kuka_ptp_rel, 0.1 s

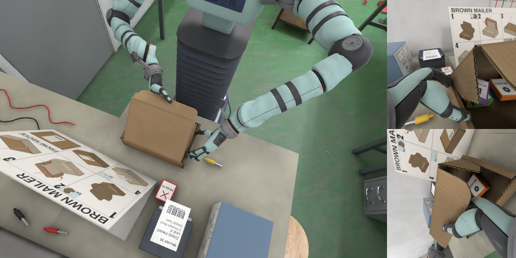R joints 35 34 -38 111 -163 35 -23, 526 -7 1012, 38 87 32, 64 0 -77, 0, tips 13 32 104, 16 43 104, 4 41 104. L joints 89 57 -106 92 -148 11 -58, 587 111 930, 1 -68 -74, -100 -4 3, 66, tips 14 0 105, 18 -79 106, 4 -79 105. Torso joints 262. Base. Camera 832 139 1552, -43 -7 -90, -36 93 10

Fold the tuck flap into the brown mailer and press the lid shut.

R: PTP_REL {A1 -0.59, A2 -1.54, A3 0.53, A4 -3.00, A5 1.66, A6 -4.77, A7 -3.41}
L: PTP_REL {A1 0.00, A2 0.05, A3 0.03, A4 0.08, A5 -0.04, A6 0.04, A7 -0.01}
L: GRIP(51.4)
L: SET_thumb({thumb_x 0.7, thumb_y -4.8, thumb_z 0.0})
L: SET_index({index_x 0.2, index_y 3.3, index_z 0.1})
L: SET_middle({middle_x 0.0, middle_y 1.6, middle_z 0.0})
